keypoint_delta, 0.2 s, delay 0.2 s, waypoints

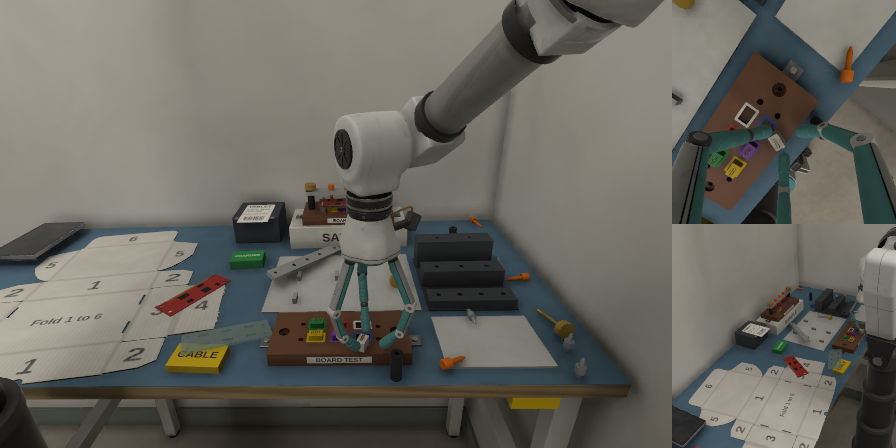R 35 391 453, -1 100 0, 9 0 -100, 34, tips 0 -24 200, 20 12 200, -20 12 200. Base. Camera 435, -2 41 91, 100 4 0

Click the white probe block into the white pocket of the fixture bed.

R499508501501501500502501500t500500500i500500500m500500500 B500500500
